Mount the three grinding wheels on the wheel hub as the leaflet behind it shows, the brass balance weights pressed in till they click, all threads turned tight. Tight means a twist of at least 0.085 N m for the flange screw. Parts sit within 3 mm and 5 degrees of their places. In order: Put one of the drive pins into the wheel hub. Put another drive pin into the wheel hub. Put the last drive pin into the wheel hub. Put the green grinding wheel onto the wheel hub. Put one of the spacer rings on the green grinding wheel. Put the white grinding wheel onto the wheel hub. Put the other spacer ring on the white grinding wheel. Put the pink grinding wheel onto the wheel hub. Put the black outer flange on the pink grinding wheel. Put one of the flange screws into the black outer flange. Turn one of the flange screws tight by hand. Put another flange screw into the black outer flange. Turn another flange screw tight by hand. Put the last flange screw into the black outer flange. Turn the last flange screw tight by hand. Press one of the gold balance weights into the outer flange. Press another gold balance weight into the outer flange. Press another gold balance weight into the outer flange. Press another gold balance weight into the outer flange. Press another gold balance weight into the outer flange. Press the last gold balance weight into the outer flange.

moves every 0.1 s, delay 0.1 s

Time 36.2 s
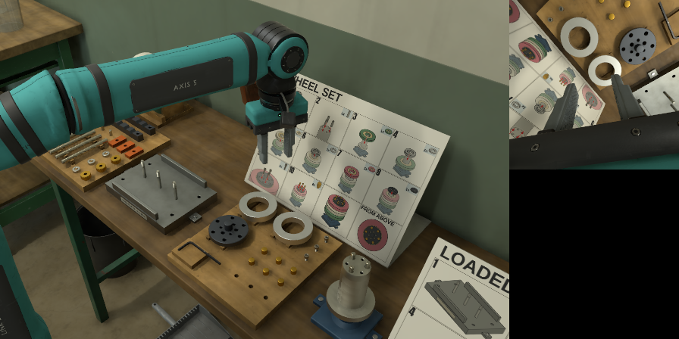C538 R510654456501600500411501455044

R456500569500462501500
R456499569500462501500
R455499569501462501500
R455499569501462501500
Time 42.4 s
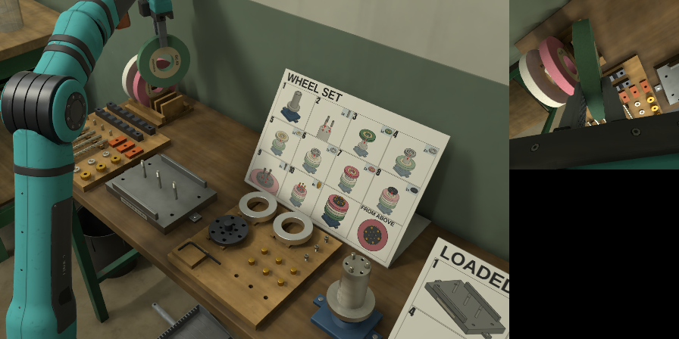C538 R437646570502600496544496411020

R505486484496537499500
R507486482496537499500
R508487481496537500500
R510488479496537500500
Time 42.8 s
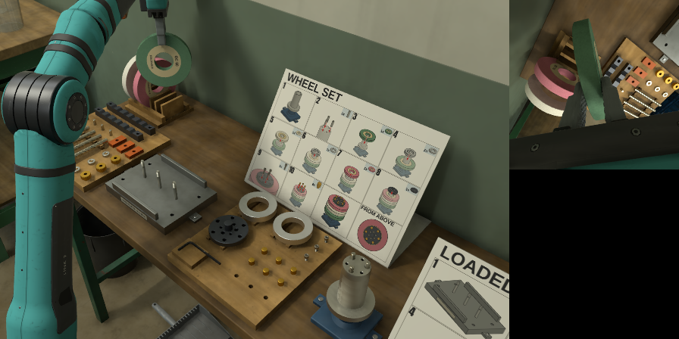C538 R438643565500600491504491401020

R511489477496537501500
R512489476496536501500
R512489474496536501500
R514489472496536502500
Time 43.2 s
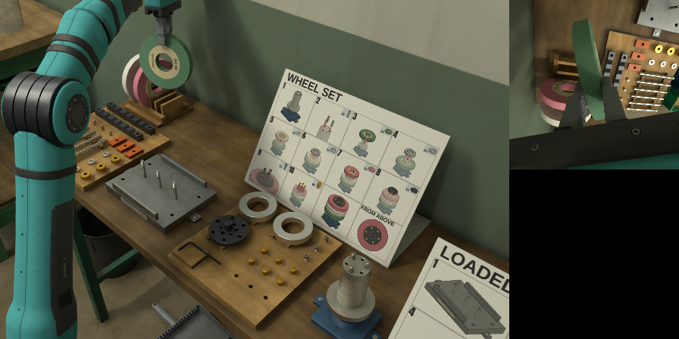C538 R442640558494599487464486408020

R514490470496537502500
R517491468496537503500
R518491466496537504500
R519491463496536504500
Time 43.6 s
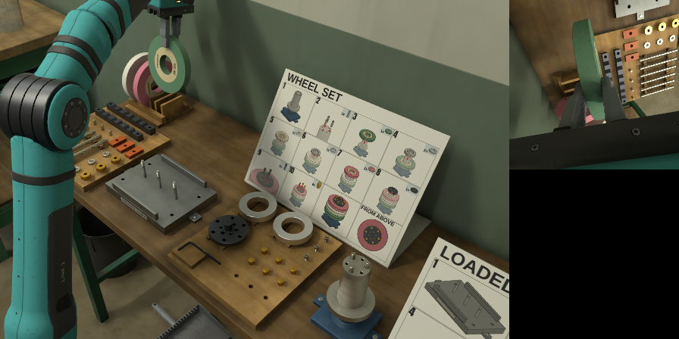C538 R446638549486598487431481430020

R520492462497536505500
R521492459497536505500
R523492457497537506500
R524492454498536506500
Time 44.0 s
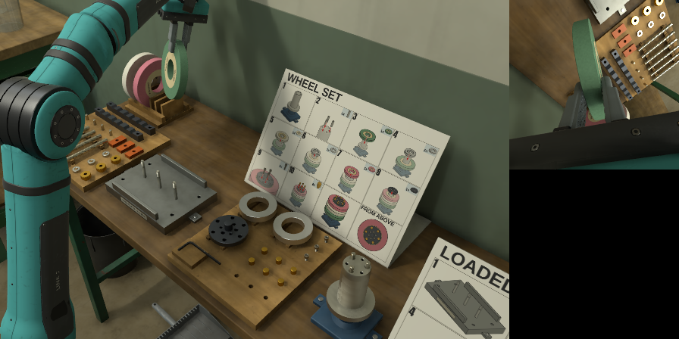C538 R452637539477597490412475459020

R525493451498536507500
R526493448499536507500
R527493446500536507500
R528494444501536507500
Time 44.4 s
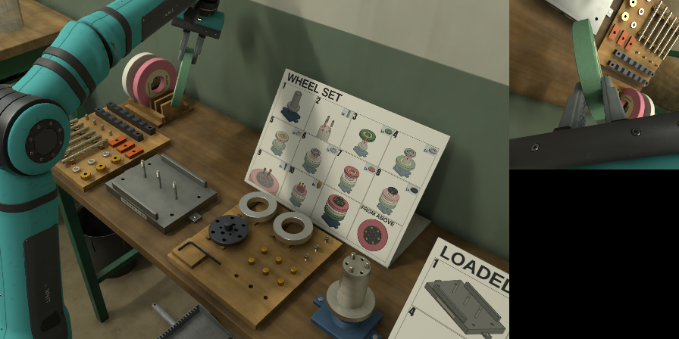C538 R461635522467594501406467503020

R529494442502535508500
R530495439502535508500
R531495437503534508500
R531496436504534508500
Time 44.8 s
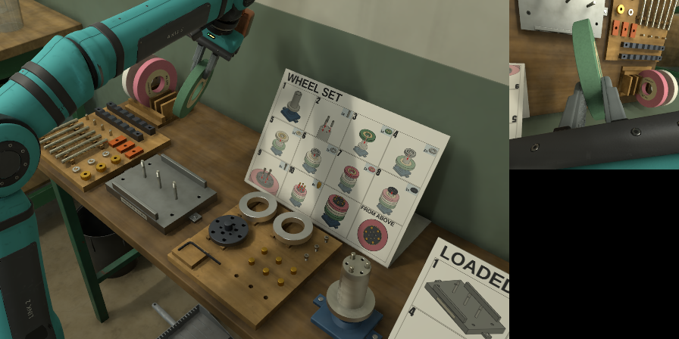C538 R469634506463592515415460534020

R530497435505533508500
R530497435506532507500
R530498435507531506500
R531498435508530506500
